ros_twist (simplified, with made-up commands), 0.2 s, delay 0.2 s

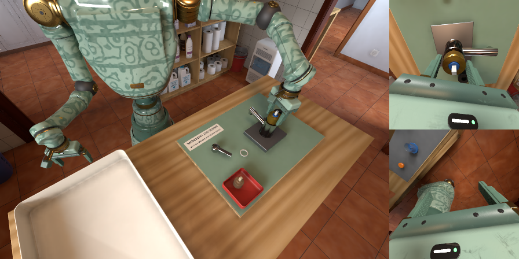R 362 -306 787, 0 0 -100, 0 -100 0, 110. L 393 551 978, -1 0 -100, -99 -17 1, 57. Base. Camera 828 131 1505, -62 12 -78, 17 99 3

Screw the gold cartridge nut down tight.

right_twist: {linear: {x: 0.000, y: 0.000, z: 0.000}, angular: {x: 0.00, y: 0.00, z: 0.00}}
right_gripper: {position: 0.110}
left_twist: {linear: {x: 0.001, y: 0.005, z: 0.004}, angular: {x: 0.01, y: 0.00, z: 1.96}}
left_gripper: {position: 0.057}
cmd_vel: {linear: {x: 0.000, y: 0.000}, angular: {z: 0.00}}
